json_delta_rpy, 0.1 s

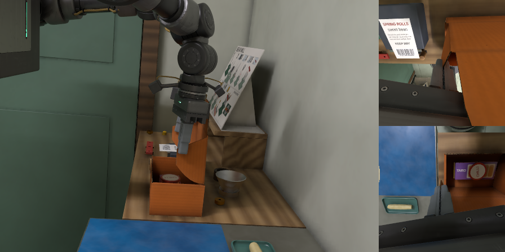R 586 -122 1007, -7 -3 -100, -32 95 -1, 1. L 570 89 1003, -16 4 -99, -15 -99 -1, 1. Base. Camera 589 -963 1259, 1 97 -23, 100 1 9

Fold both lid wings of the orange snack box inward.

{"right": {"position": {"x": -3.1, "y": 3.4, "z": -1.8}, "rotation": {"roll": 0.3, "pitch": -1.3, "yaw": -3.8}, "grip": 0.00}, "left": {"position": {"x": -2.1, "y": -3.9, "z": -1.7}, "rotation": {"roll": 0.0, "pitch": -1.3, "yaw": 3.8}, "grip": 0.00}}
